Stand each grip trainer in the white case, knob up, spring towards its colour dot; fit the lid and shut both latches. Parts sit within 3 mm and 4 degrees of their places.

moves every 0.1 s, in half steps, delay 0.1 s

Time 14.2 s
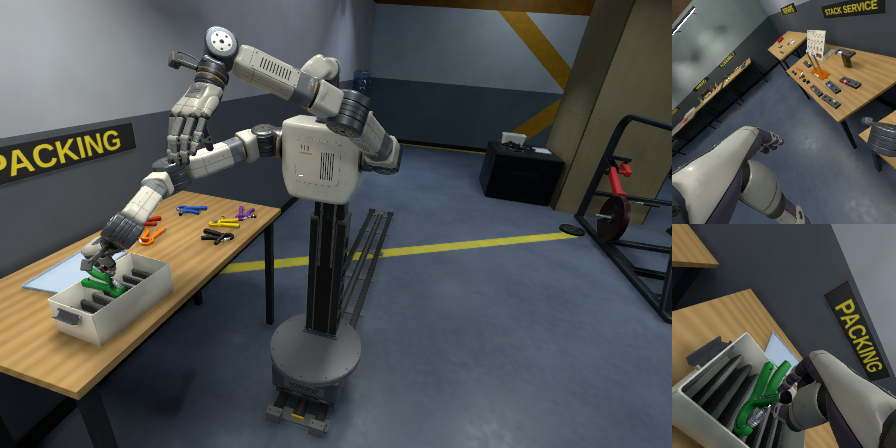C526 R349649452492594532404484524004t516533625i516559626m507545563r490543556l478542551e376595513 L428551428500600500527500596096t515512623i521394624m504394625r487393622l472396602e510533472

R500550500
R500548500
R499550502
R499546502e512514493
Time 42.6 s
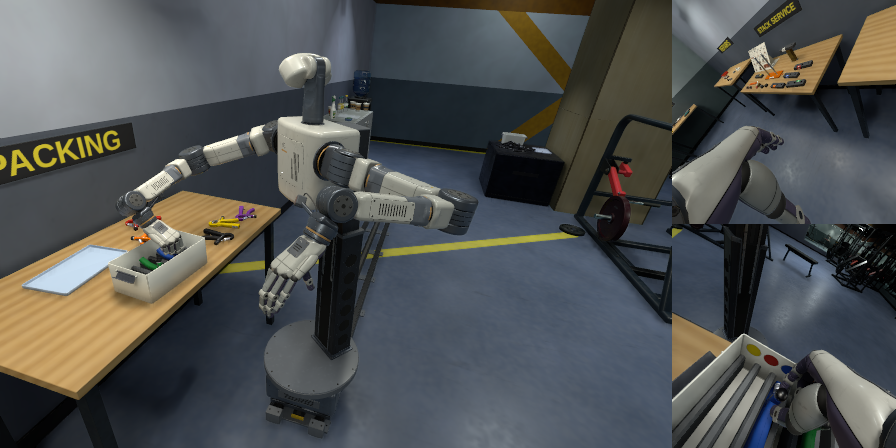C526 R367669515501598522595506469012t515528625i515566626m507544567r490540561l478540556e368603582 L483617396500600499576500565096t515512623i521394624m504394625r487393622l472396602e578581442

R500486500t500501500m500500502r500500502l500500502
R500466500m500500502r500500502
R503438511496500501500m500500502r500500502
R508416529489498501500m500500502r500500502
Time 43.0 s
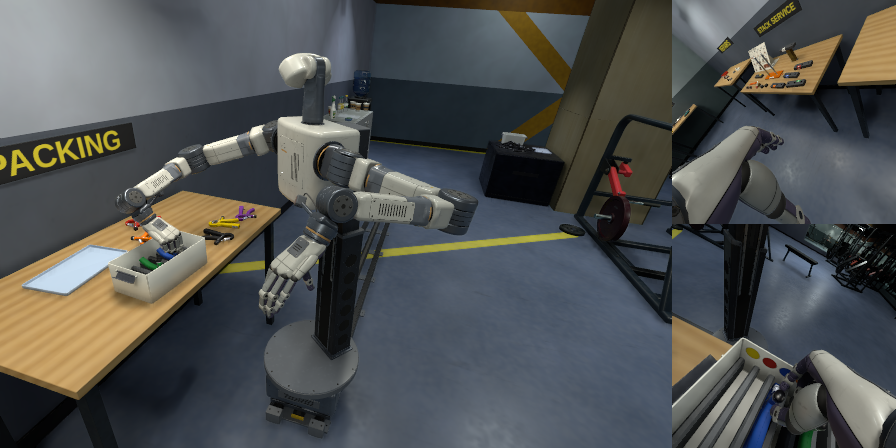C526 R367665515501598522595506470011t515529625i515565626m507544570r490540564l478540558e367602583 L483617396500600499576500565096t515512623i521394624m504394625r487393622l472396602e578581442

R518424561482496503500m499500502l501499501
R530456593478494504500m499500502r500501501e507472633
R536492616476494504500t500495500i500504500m500500502
R539512621474494503500m500500502l500500501
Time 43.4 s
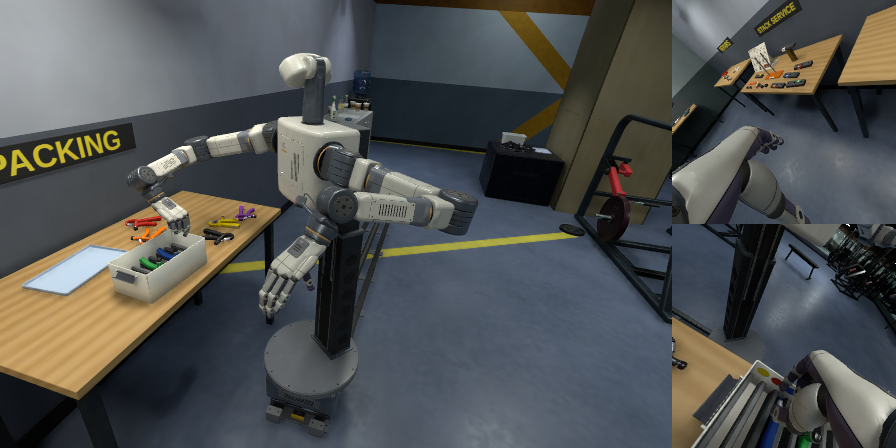C526 R372653531498600508596505472012t515528625i515566626m506544572r490540566l479539559e367596608 L483617396500600500576500565096t515512623i521394624m504394625r487393622l472396602e578581442

R540526619474494503500m500500502
R538536616474494503500
R537544614474494503500
R535550612474494503500
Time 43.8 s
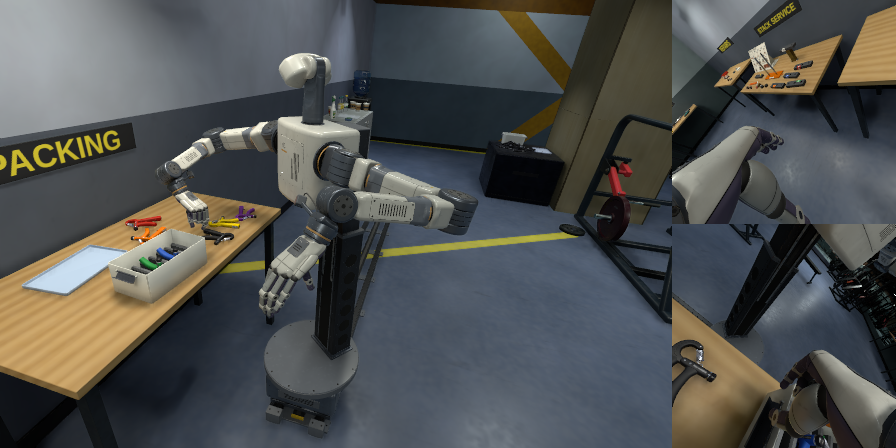C526 R378659550495600492597503475017t514524625i515569626m506544574r490540566l479539560e375593629 L483617396500600499576500565096t515512623i521394624m504394625r487393622l472396602e578581442

R533558607474494503500
R531566598474494503500
R524564579479494502500
R517552552485496502500
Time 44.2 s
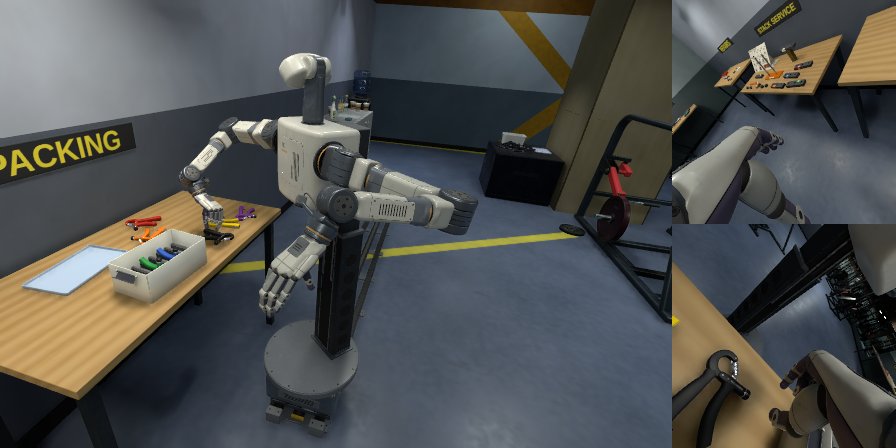C526 R385672571494596473598501478017t515524625i515569626m506544574r490540566l479539560e390584650 L483616397500600499576500565096t515512623i521394624m504394625r487393622l472396602e578581442

R507532527491496502500
hold
R499504502
hold
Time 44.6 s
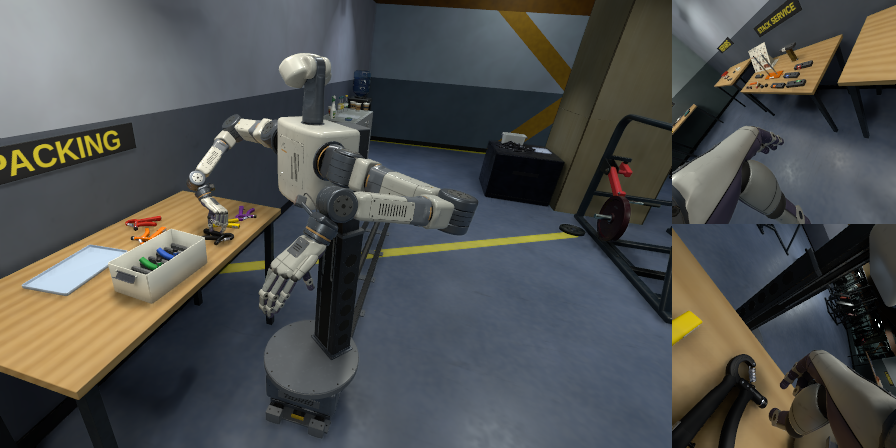C526 R386676575493595469598501480017t515524625i515569626m506544574r490540566l479539560e392583651 L483617396500600499576500565096t515512623i521394624m504394625r487393622l472396602e578581442

hold
R500520500t501503500i500498500
R500540500500502500500
R501558498
R500558500
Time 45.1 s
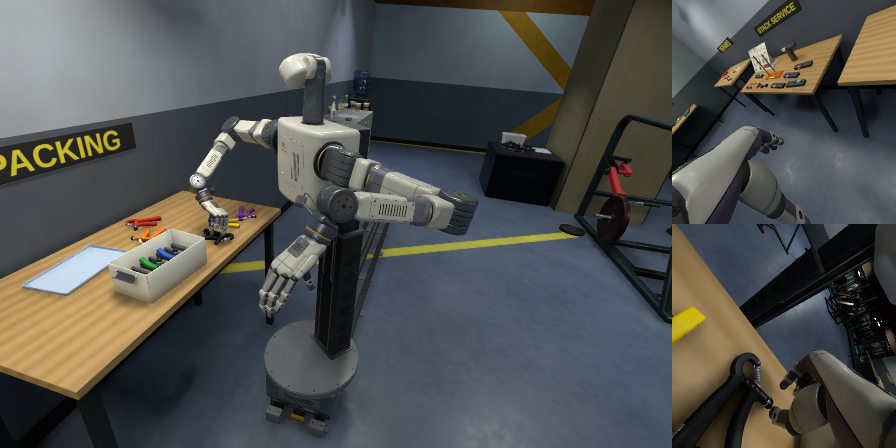C526 R386682575493595469598500479014t515527625i515568626m506544574r490540566l479539560e390587650 L483617396500600499576500565096t515512623i521394624m504394625r487393622l472396602e578581442

R500546500
R502530501
hold
R500504500
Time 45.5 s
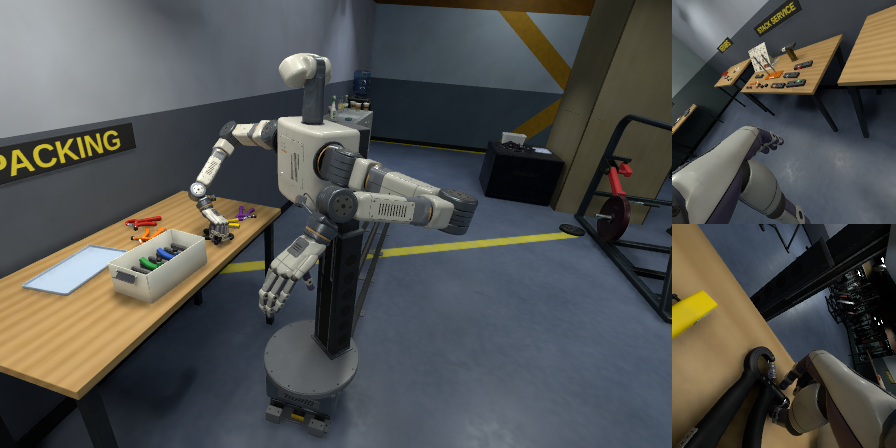C526 R386688574493595469598500479013t515527625i515567626m506544574r490540566l479539560e389590648 L483616396500600499576500565096t515512623i521394624m504394625r487393622l472396602e578581442

Rt500500499
Rt500506500i500494500
hold
Rt500505500i501493500
Rt500506499i501491499
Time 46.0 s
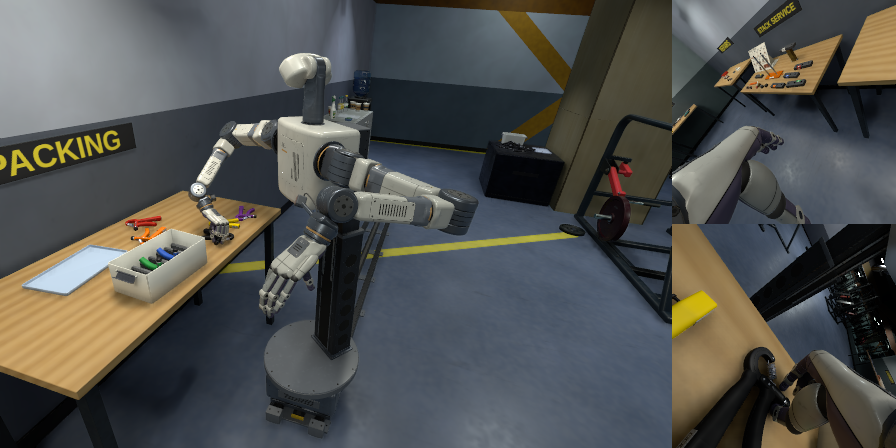C526 R386688574493595469598500479009t515531625i515565626m506544574r490540566l479539560e389590648 L483617396500600499576500565096t515512623i521394624m504394625r487393622l472396602e578581442

Rt499506499i501491499
Rt499500500i501494499
Rt500504499i501492498m500500499r500500499l500500499
Rt501509497i502488496m500500497r500500497l500500497
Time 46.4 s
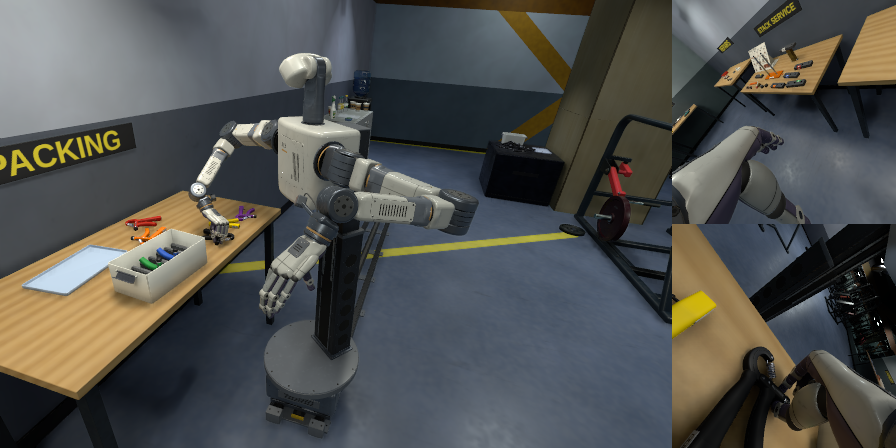C526 R386688574494595469598500479004t515533625i515562627m506544574r490540566l479539560e389590648 L483617396500600499576500565096t515512623i521394624m504394625r487393622l472396602e578581442

Rt501510497i502488496l501500497
Rt501511497i502487496m500500497r500500497
Rm500500497r500500497l501501498
Rm500500497l500500498
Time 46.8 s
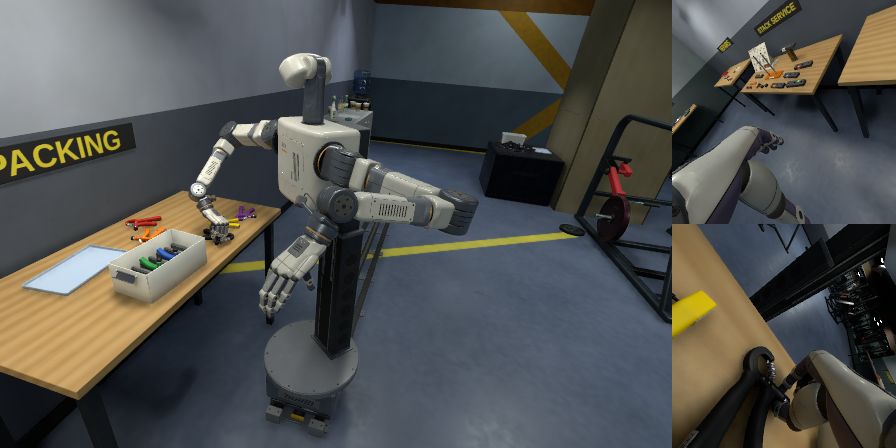C526 R386688574493595469598500479003t515534624i515560626m506544569r490540561l479540555e389590648 L483617396500600499576500565096t515512623i521394624m504394625r487393622l472396602e578581442

Rt501510497m500500497r500500497l500500498
R498500501502500501500t501509497i502488496m500500497r500500497l500500498
R496480505513500499500t501508498i502489497m500500497l500501498
R497456510523500498500t501507498i502490497m500500497r500501498l500501498
R501436517532500496500t501505499i501494499
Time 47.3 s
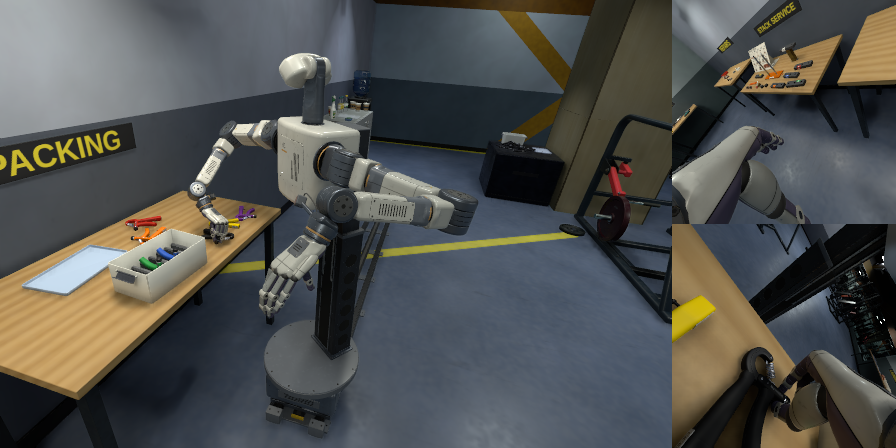C526 R386686575494596474598501479004t516533625i516560626m506544566r490540559l479540553e389590648 L483617396500600499576500565096t515512623i521394624m504394625r487393622l472396602e578581442

R506428524535500495500i501494498m500500501r499501500l500500501
R505418526537500494500r499501502
R504416524538502492500m500500502
R501412511533502493500
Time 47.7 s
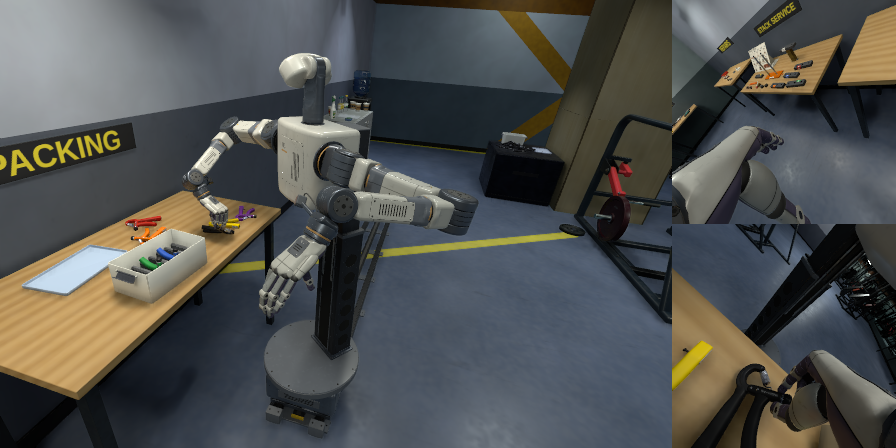C526 R387670581498600500598502480005t516532625i516559626m506544567r490541559l478541554e389585649 L483616396500600499576500565096t515512623i521394624m504394625r487393622l472396602e578581442

R498408493526502495500
R489406464511502499500e483494485
R482410439496502501500e477492479
R475422418486502504500e470504467
